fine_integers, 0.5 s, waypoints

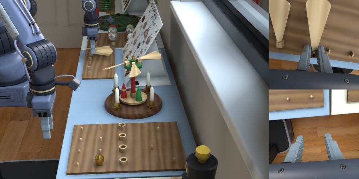R 250 -528 135, 0 0 -100, -1 -100 0, 40. L 345 279 60, 0 0 -100, 7 -100 0, 12. Base. Camera 442 -1518 743, 5 90 -44, 100 -6 -1
25021,-52797,13499,31413,-99,-56,4036,34457,27897,6049,-31350,-1074,31,1202,0,0,0

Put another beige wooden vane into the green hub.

25017,-52851,13465,31422,-96,-55,4036,41679,11716,14206,-30035,-9224,-53,887,-3,-17,-1
